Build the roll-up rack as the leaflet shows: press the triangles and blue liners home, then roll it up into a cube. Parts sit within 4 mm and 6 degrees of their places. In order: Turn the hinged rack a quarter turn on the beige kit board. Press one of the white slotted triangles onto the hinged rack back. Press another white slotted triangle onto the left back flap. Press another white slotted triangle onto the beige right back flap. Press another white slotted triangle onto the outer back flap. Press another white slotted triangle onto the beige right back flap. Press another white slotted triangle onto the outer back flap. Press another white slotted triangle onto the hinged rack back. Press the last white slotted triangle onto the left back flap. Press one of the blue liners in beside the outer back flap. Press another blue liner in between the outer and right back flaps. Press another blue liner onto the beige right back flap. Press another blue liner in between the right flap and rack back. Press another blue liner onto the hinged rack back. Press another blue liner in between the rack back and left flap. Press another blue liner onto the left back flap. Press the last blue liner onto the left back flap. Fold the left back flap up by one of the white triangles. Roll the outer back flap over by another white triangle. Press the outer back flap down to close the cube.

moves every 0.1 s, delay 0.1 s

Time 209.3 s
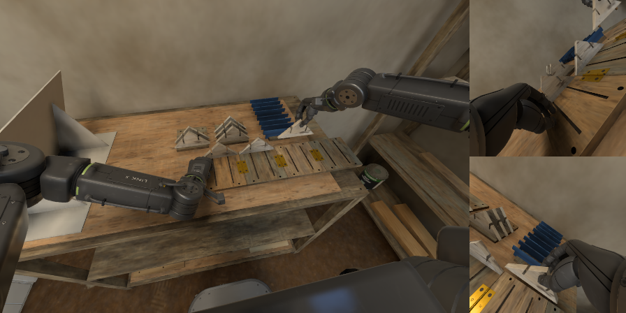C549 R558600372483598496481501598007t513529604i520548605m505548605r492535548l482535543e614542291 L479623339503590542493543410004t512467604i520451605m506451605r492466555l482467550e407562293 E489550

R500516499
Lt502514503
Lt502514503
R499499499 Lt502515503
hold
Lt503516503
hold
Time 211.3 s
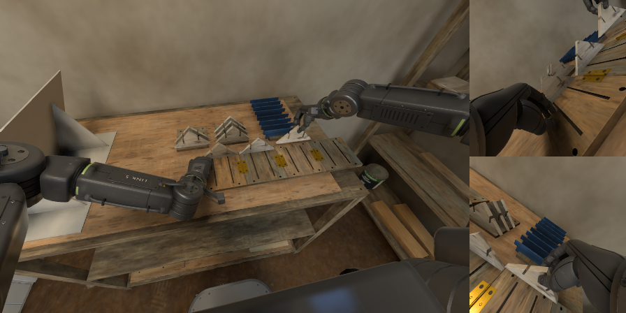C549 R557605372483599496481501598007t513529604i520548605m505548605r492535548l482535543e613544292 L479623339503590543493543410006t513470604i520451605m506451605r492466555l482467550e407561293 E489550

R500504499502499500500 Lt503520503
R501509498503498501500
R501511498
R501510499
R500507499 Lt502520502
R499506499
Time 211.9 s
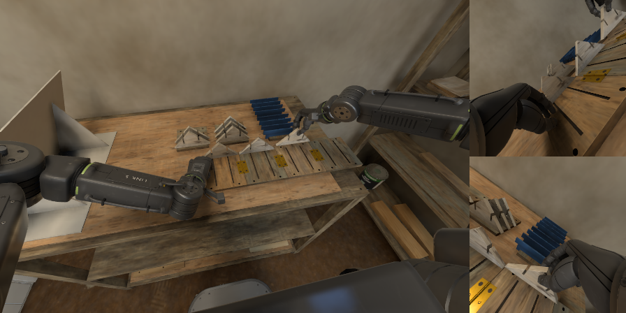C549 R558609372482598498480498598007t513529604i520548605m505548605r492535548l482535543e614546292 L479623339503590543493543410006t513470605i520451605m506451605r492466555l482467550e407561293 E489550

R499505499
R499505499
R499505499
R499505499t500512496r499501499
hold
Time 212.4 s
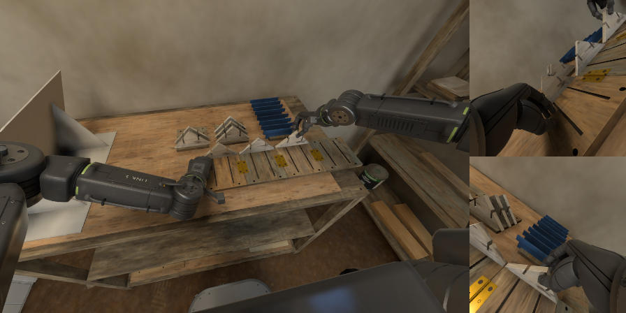C549 R558611372482598498480498598007t513529604i520548605m505548605r492535548l482535543e613546292 L479623339503590543493543410006t513470604i520451605m506451605r492466555l482467550e407561293 E489550

hold
R500500499
hold
hold
Lt502519502
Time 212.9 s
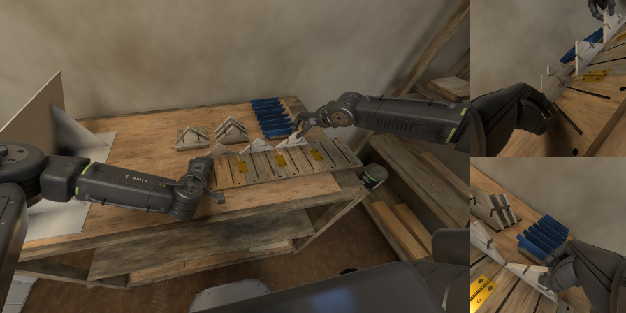C549 R558612372482598498480498598006t512529604i520548605m505548605r491536547l482535543e613547292 L479623340503590543493543410006t513470604i520451605m506451605r492466555l482467550e407561293 E489550

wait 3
Rt502517494i498491497m499492497
R499500499t504531484i497483493m499485492r500500501l500500501
R499503499t508544468i495475486m498477485 Lt501518503
R498507499t508545465i494475485m499476484
R498510499t508546464l500500499
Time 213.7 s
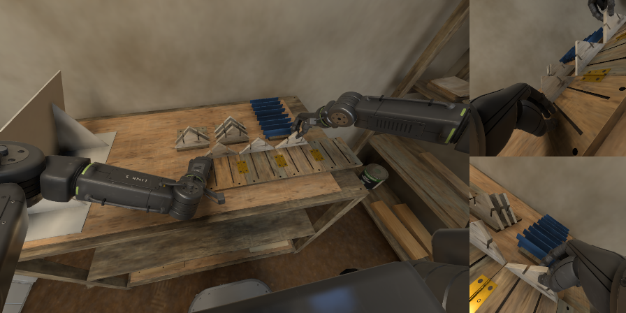C549 R558612372482598498480498598004t513530604i522547605m504547605r491536548l481535544e613547292 L479623340503590543493543410007t513471604i520451605m506451605r492466555l482467550e407562293 E489550

R498513499t508545465i493474485r500500499
R500513499t507544466 Lt501517503
R501512499t508544465i494474485m498476483
R500512500
R499511501 Lt500516502
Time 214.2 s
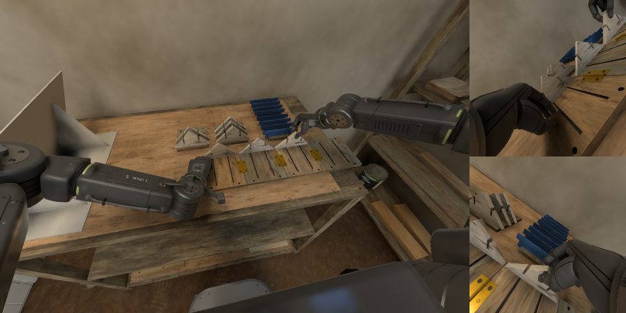C549 R558613373482598499480497598004t514531604i521548605m505547605r491536547l481535543e613547294 L479623340503590543493543410007t514471605i520451605m506451605r492466555l482467550e407562294 E489550

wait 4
Lt499516502
hold
Lt499515502
hold
hold
R499505500 Lt498515502
R499501500t505538476i495481490m499482489
R499500500t501515495i498493497m500493497 Lt498514502
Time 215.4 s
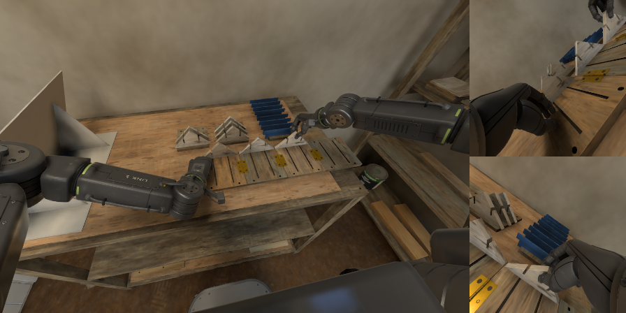C549 R558613373482598499479497598004t514530604i520547605m505547604r491536547l481535543e613547294 L479623340503590543493543410007t513471604i520451605m506451605r492466555l482467550e407562294 E489550

Rt500499500i500501500m500501500
Rt500499500
R498501499t500499499i500502500m500502500
Rt500499499i500502500m500502500
Rt500496499i500505500m500505500r500499501l500500501 Lt499512502
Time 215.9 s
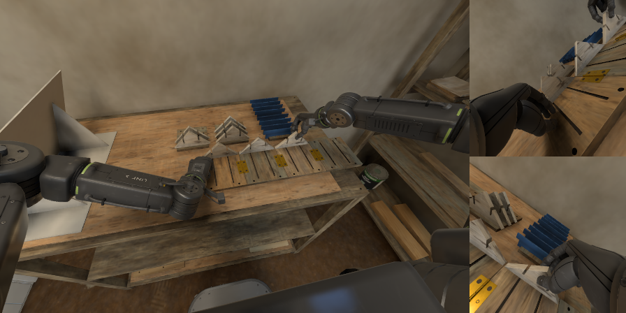C549 R558613373482598498480498598009t514527604i521549605m505548604r491536547l481535543e613547293 L479623339503591542493542410008t513471604i520451605m506451605r492466555l482467550e407561293 E489550

Rt499496500m500505500r500498503l501498502
R499498499t499498501m500503501r500499505l501499504
R499491499
R498481500i499501500m500501501r500500503l500500502 Lt499511503
R490468503t500501500l500500501
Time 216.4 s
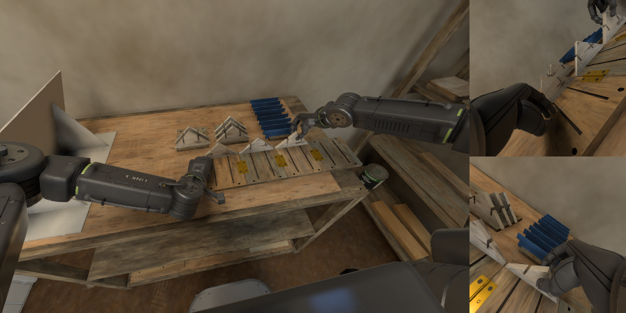C549 R557613372482598498480498598018t513523604i521554605m505554605r491534551l482533546e613547293 L479623339503591542493542410008t513471604i520451605m506451605r492466555l482467550e407561293 E489550

R478462507r500500502l500500501
R461468514l501500501e478483524
R447481519500501499500r500500502l501500501e466483535
R438491522l500500501e456484541 Lt500512501
R435496523500501500500l500500501
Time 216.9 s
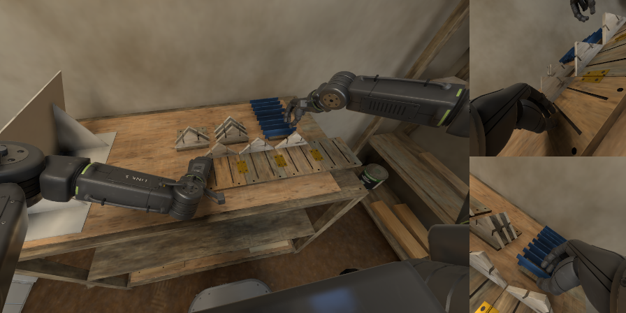C549 R547601377482598498480498598018t513524604i520554605m505554605r491534554l482533548e607542299 L479623339503591542493543410006t512470605i520451605m506451605r492466555l482467550e407561294 E489550

R434498523500501500500r500500501l500500501
R434498523
R433499523500501500500l501500501 Lt499511502
R434499523e438500529
R436503522500501500500
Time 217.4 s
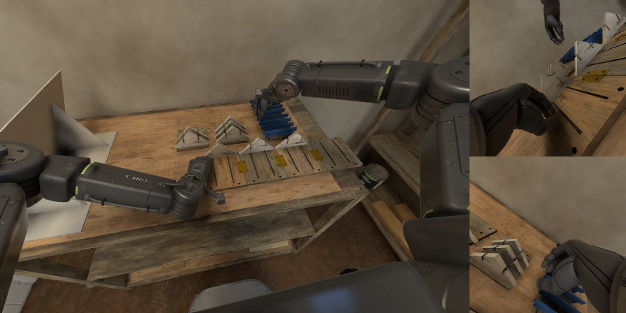C549 R520599387483599497481499598018t513524604i520554605m505554605r491534555l482533549e586539315 L479623339503591542493542410007t513471604i520451605m506451605r492466555l482467550e407561293 E489550

R441505520
R456511515
R473515510
R488512505
R496507502 Lt498511502
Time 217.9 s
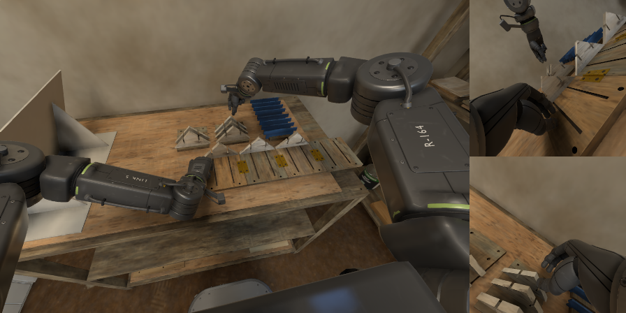C549 R499602394483599497482500598018t513524604i520554605m505554605r491534556l482533550e565542323 L480623339503591542493542410007t513470604i520451605m506451605r492466555l482467550e408561293 E489550

R499502500
hold
hold
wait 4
R501501500
hold
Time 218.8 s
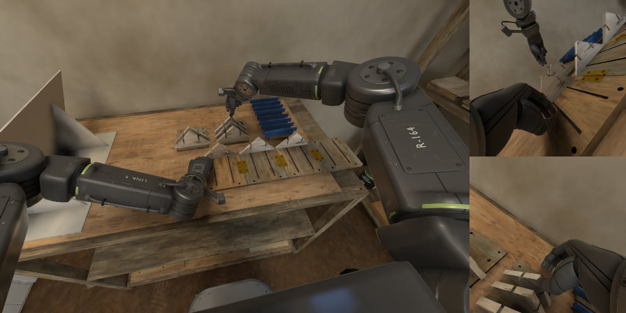C549 R498604395483599498482499598018t513524604i520554605m505554605r491534556l482533550e563543323 L479623339503591542493542410006t513470604i520451605m506451605r492466555l482467550e407561293 E489550

Lt498510502
R500500499
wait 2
R499507498499500500500
R499515498 Lt498511502
R499521498
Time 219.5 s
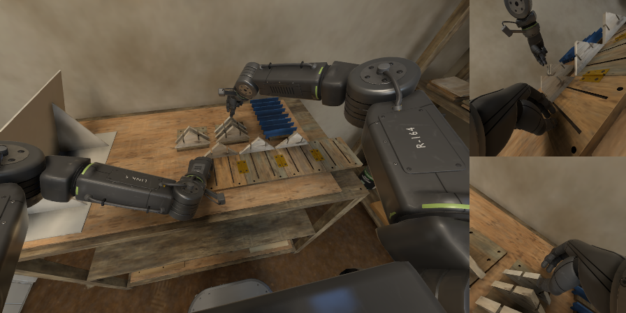C549 R498605395483599497482500598018t513524604i520554605m505554605r491534556l482533550e564544323 L479623339503591542493542410006t513470604i520451605m506451605r492466555l482467550e407561293 E489550

R499521499
R500515499e496506501
hold
hold
Rt500503500i500498500m500497500
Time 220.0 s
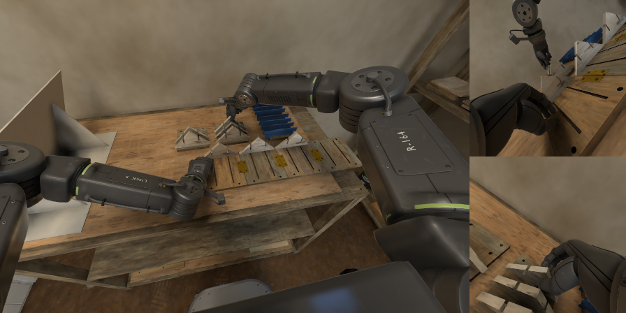C549 R498612395483598497482500598018t513524604i520554605m505554605r491534556l482533550e562547323 L479623339503591542493542410006t513470604i520451605m506451605r492466555l482467550e407562293 E489550

Rt500505500i500495500m500495500
Rt500505500m500495500
Rt500505500i500495500m500495500
Rt500503500i500495500m500494500
Rt500501500i500498500m500499500
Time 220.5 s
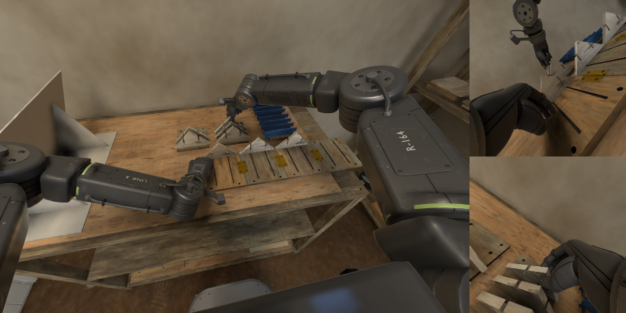C549 R498612395483598497482500598009t513528605i520550605m505550606r491534556l482533550e562547323 L479623339503591542493542410006t513470604i520451605m506451605r492466555l482467550e407562293 E489550

Rt500506498i500498499m500498498
Rt501512496i499497498m500496497r500500498l500500498
R499499499t501514495i499495498m500494497
R499491499r500500497
R500480499i499494498m499493497l501500498
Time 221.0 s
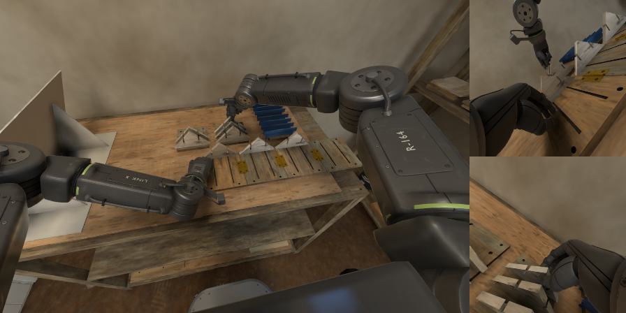C549 R498612395483598497482500598007t513529604i520549605m506549605r491534554l482533548e562547323 L479623339503591542493542410006t513470604i520451605m506451605r492466555l482467550e407562293 E489550

R500463500r500500498 Lt498512502
R503450499r500500498l501500498
R516448497e517475493
R532456494r500500498l500500498e530476489
R549472491
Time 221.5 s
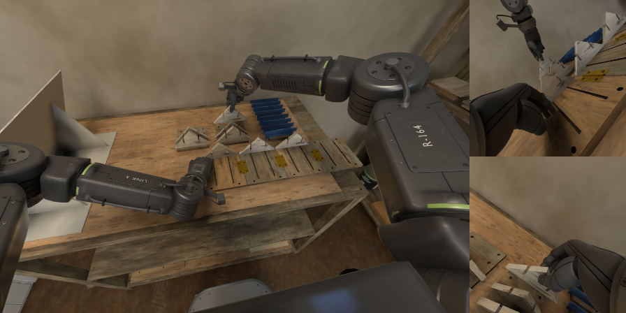C549 R499598394483598497482500598007t513530604i520549605m505549605r492534551l483533546e566540322 L479623339503591542493542410006t513470604i520451605m506451605r492466555l482467550e408562293 E489550

R561486490
R568495489499500500500r500501498l500501499 Lt497512502
R570499488
R570500487e551505473
R569500487e547505471
